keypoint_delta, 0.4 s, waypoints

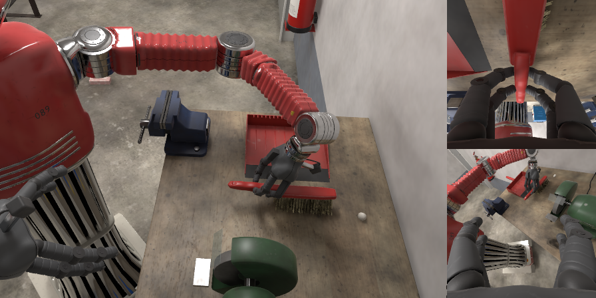R -211 484 289, 49 59 64, 60 31 -74, 126, tips 18 -74 147, 18 74 147, -18 74 147, -18 -74 147. L 111 790 570, -41 91 0, -5 -3 -100, 15, tips 18 15 145, 18 -16 146, -18 -16 146, -18 15 146. Camera 858, 1 75 66, 100 -1 0

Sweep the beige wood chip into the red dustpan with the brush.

R500499501500501499500501499 L501499549498499518496498489t500471484i500541474m500541474r500461474
